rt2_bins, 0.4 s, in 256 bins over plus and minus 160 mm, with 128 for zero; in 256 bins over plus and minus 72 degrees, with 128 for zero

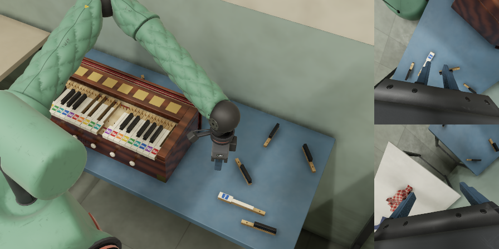R 809 -464 437, 0 0 -100, 35 94 0, 110. L 587 -44 177, -1 0 -100, 77 64 0, 30. Camera -18 -520 1243, 46 46 -76, 72 -69 1

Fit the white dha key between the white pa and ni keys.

0 128 128 128 128 128 128 0 146 61 76 128 128 100 186
